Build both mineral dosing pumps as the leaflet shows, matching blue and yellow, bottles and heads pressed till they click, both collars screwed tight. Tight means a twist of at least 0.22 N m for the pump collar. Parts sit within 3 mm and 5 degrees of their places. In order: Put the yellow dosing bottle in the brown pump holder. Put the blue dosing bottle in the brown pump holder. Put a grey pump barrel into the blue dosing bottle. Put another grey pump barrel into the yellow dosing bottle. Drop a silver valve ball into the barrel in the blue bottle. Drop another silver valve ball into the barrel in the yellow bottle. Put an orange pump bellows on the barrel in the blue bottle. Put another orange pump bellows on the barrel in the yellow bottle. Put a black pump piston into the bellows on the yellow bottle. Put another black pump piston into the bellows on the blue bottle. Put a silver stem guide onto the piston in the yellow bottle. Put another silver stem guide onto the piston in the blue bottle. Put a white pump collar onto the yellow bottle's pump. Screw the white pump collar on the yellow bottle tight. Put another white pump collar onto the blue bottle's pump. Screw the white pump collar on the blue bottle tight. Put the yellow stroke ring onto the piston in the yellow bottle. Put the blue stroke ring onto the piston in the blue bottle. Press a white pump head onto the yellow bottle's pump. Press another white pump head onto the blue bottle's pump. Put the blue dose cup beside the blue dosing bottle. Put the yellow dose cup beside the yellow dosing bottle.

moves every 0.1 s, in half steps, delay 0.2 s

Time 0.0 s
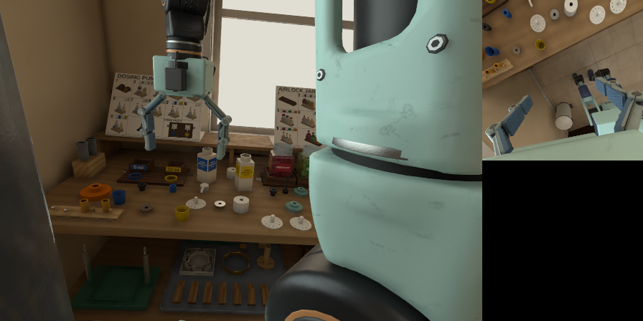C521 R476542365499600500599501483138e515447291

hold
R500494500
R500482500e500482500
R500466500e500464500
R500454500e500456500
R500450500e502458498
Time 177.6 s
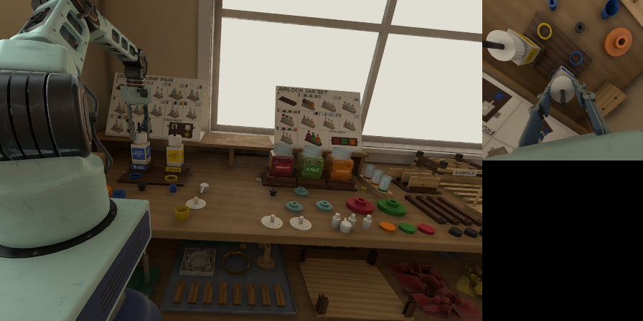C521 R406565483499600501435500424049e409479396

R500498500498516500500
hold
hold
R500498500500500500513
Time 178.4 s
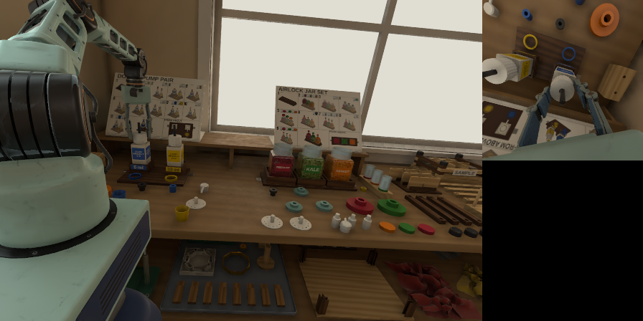C521 R406565483500600501416500446061e407480396

R500500498498468500500
R500500500500438500500
R500500500500416500500
R500500500498402500500
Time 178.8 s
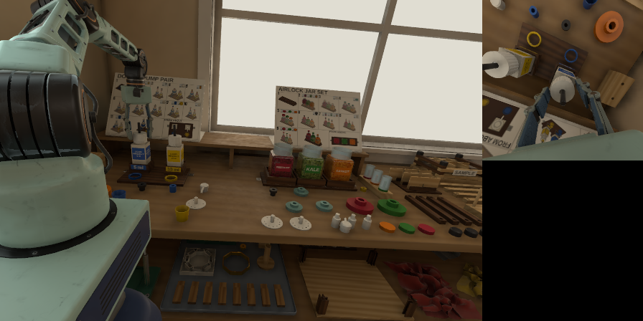C521 R406565483500600500427500432062e408480396

R500500502498396500500
R502500500500396502500
R500500500500396502500
R500500500498396500500
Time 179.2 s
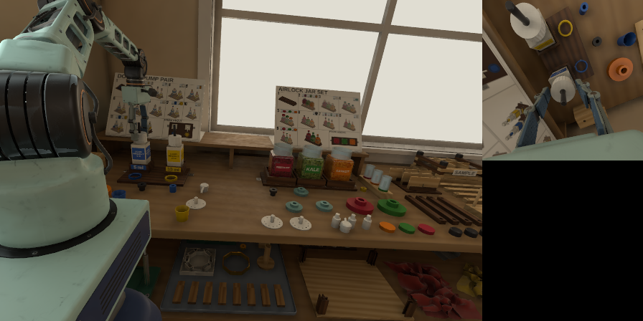C521 R406565483500600500493500400062e411479397

R498500500498394500500
R500500500500396500500e510494501
R500500500500396502500
R500500500498396500500
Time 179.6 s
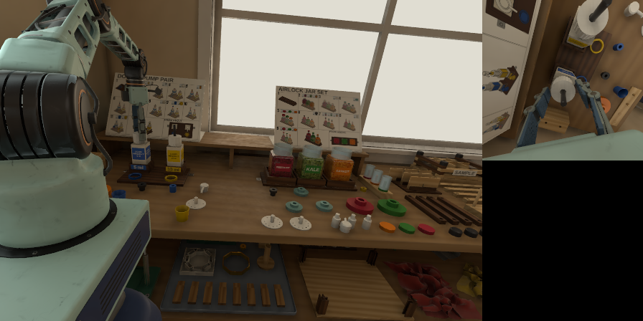C521 R406565483500600500567500426062e415477398

R502500500498396500500
R500500500498394502500
R500500500500396502500
R500500500500396500500
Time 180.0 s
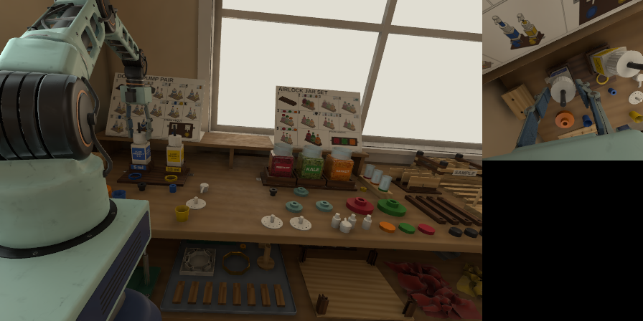C521 R406565483500600500600500497062e418476398

R500500498500396500500
R500500500500394500500
R500500502498396500500
R500500500498396500500
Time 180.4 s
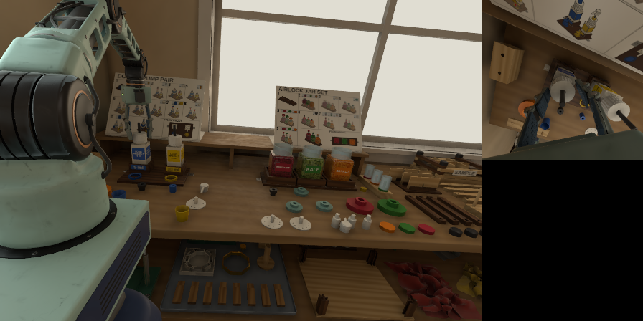C521 R406565482500600500572500570062e423475399

R500500500500396502500
R500498500500396502500
R500498500500394500500
R500502500500394500500
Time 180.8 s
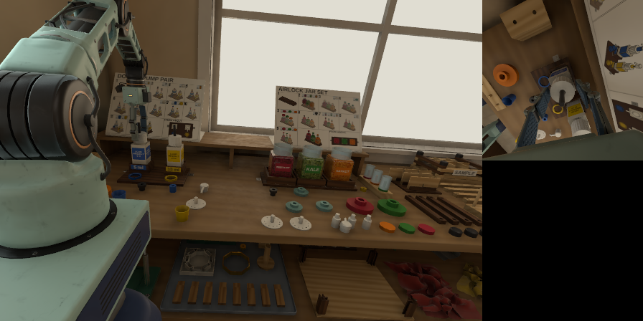C521 R406565482500600500500500600062e427475400

R500500500500396500500e509502505
R500500500498398500500
R498500500498396500500
R502502500500396500500
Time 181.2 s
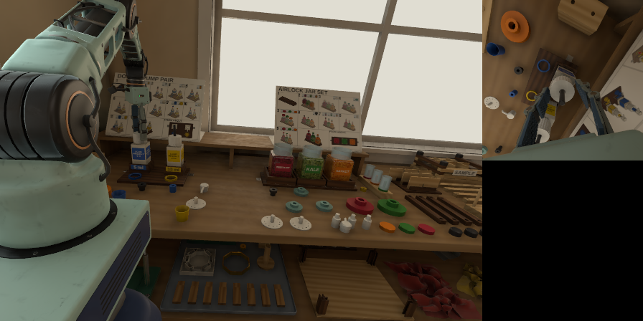C521 R406565482500600500427500569062e430476400

R500500500500404502500
R500500500500420500500
R500500500500452500500
R500500500
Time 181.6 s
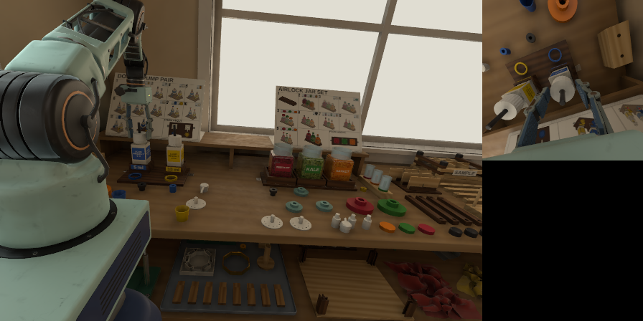C521 R406565482500600500400500501062e434477401

hold
R498500500500500500500
hold
R500500500500500500460
